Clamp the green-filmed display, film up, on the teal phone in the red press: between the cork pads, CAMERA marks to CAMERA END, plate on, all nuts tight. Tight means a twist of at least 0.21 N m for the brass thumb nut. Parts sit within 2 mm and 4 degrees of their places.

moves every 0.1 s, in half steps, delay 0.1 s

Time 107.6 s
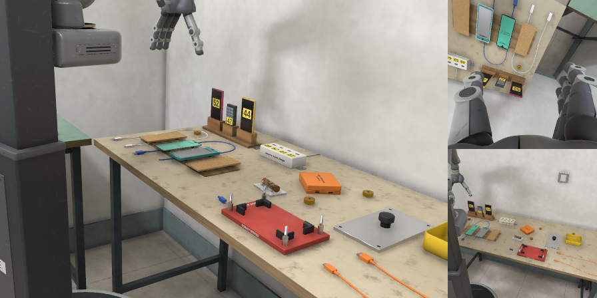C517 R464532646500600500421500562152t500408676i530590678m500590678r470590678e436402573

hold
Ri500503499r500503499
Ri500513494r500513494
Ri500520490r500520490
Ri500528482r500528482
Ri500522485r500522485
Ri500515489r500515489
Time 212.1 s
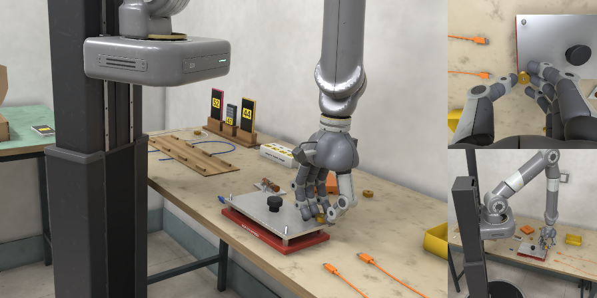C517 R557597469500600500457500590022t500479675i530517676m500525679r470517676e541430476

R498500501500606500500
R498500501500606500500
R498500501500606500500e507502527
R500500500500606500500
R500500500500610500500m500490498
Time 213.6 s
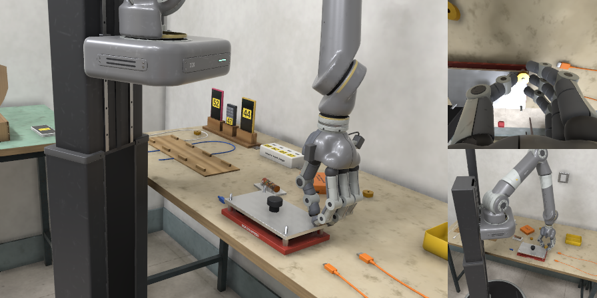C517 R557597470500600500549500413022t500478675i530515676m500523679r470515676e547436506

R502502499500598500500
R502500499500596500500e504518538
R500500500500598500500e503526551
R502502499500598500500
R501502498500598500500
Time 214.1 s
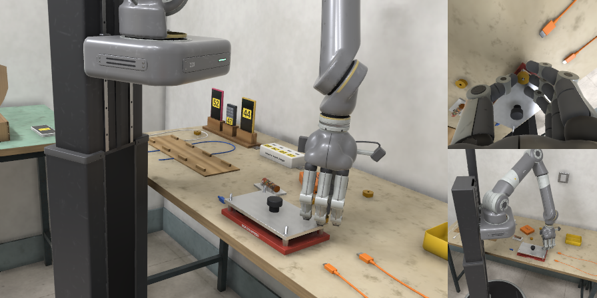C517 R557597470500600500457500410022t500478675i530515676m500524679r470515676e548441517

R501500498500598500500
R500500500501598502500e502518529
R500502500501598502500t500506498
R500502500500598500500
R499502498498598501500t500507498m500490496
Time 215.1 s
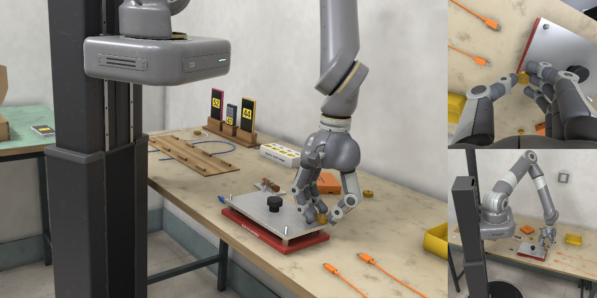C517 R557597469500600500424500564022t500479675i530515676m500524679r470515676e548449529

hold
Rt500505499m500491498
Rt500502499m500497499
Rt500499500i500501500m500501500r500501500
Rt500498500i500502500m500502500r500502500
Rt500497500i500504500m500503500r500504500
Rt500496500i500505500m500504500r500505500
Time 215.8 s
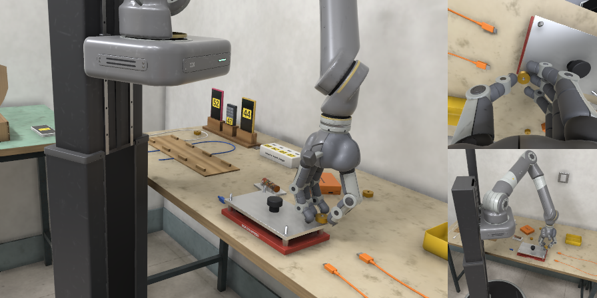C517 R557597470500600500426500568026t500477675i530516676m500527679r470516676e548449529

Rt500491500i500511501m500506499r500511501
Ri500510501m500503499r500511501
Ri500508501m500501499r500509501
Rt500497501i500505501m500499500r500505501
hold
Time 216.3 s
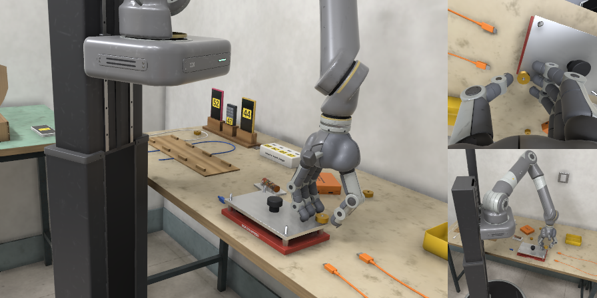C517 R557597470500600500426500568039t500469675i530528677m500531678r470528677e548449529

hold
R500496500
R500480500e490488509
R501460502500498500500
R509448516500484500500
R522446535500468500500
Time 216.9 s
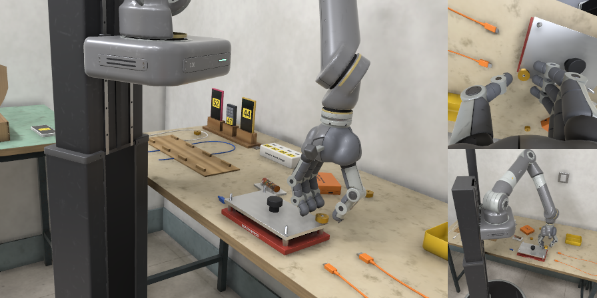C517 R558592470500600500426500567039t500468676i530530678m500530678r470529678e546446530

R541460561500444500500
R555476582500424500500
R560488593501416502500
R562494593500416500500
R562498593500416500500
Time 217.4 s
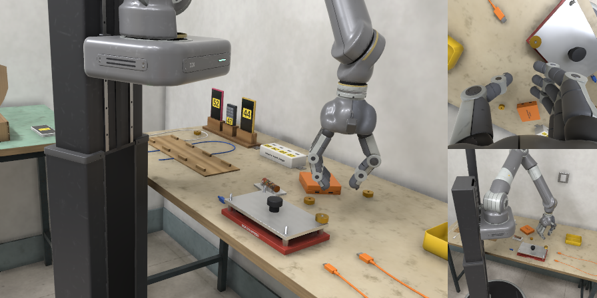C517 R569583488500600500401500516039t500468676i530530678m500530678r470529678e535436538

R560498593500414500500
R560502593500416500500
R562506593502416499500
R562512591502416499500
R559520590502418499500
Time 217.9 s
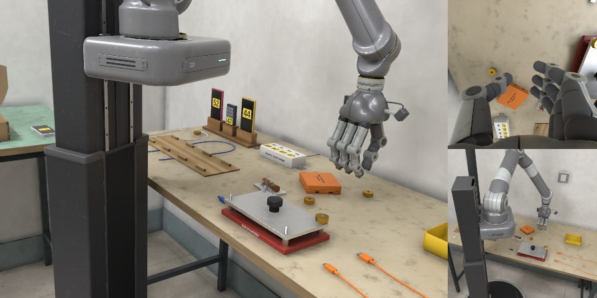C517 R587583514499600500421499438039t500468676i530530678m500530678r470529678e533437544

R551532580502428499500
R542540563501442498500
R527544540501464498500
R513540519502482499500
R503526505
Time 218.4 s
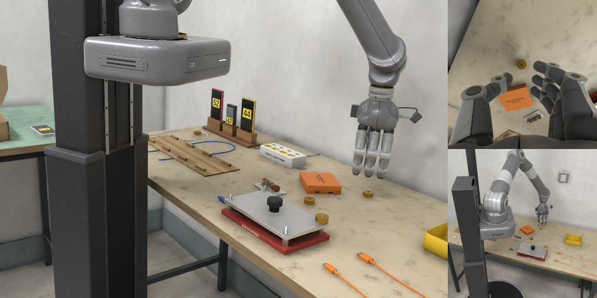C517 R600592533499600499471499404039t500468676i530530678m500530678r470529678e538447546

R499508498501500498500
hold
hold
R503516495
R504532493
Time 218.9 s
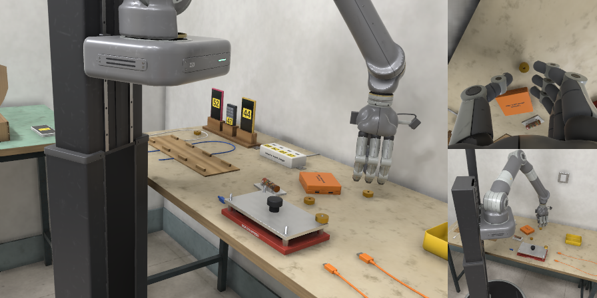C517 R600595534500600500474500403039t500468676i530530678m500530678r470529678e539449546

R504540493
R504536493
R501528496
R500520500
R500514500
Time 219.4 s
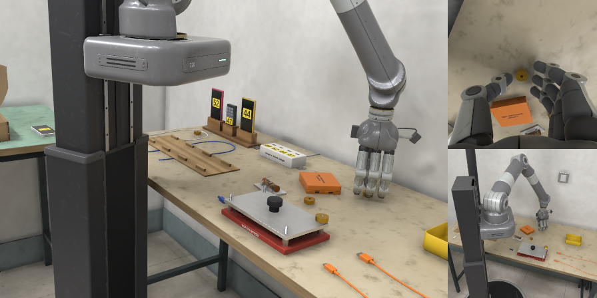C517 R601605532500600500474500403039t500468676i530530678m500530678r470529678e544456544

R500512500
hold
hold
hold
Rt500504500i500496500m500496500r500496500
Rt500512500i500488500m500488500r500488500
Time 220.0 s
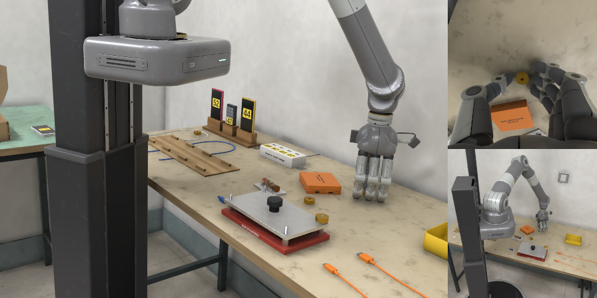C517 R601607532500600500474500403039t500468676i530530678m500530678r470529678e544458544

Rt500512500m500488500
Rt500508500i500493500m500492500r500493500
Rt500502499i500501500m500499499r500501500
Rt500505497i500501499m500497498r500501499
Rt500507497i500500499m500496498r500500499
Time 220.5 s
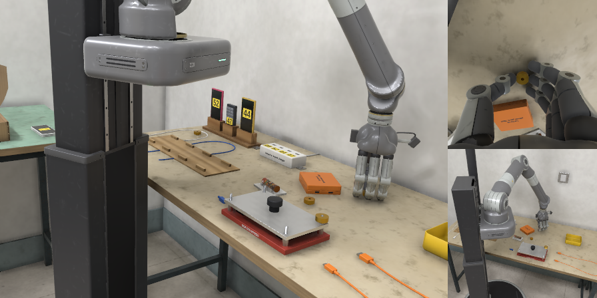C517 R601607532500600500474500403025t500475676i530520678m500523679r470520678e544458544

R499494498t500506497
R499486498t500507498i500497499m500493498r500497499
R500480500m500492498
R500476500t500505499i500498500r500498500
R501462502
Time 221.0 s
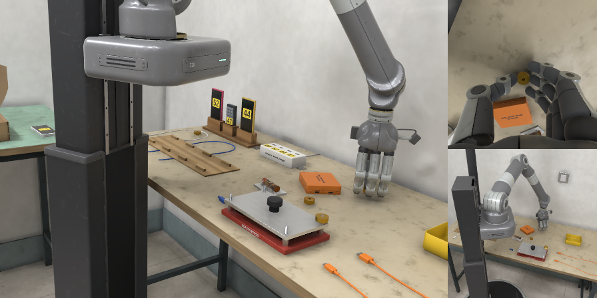C517 R601604532500600500474500403023t500478675i530518677m500525679r470518677e544456544

R501448502
R500436500
R499432498
R500434500e472462505
R500444500
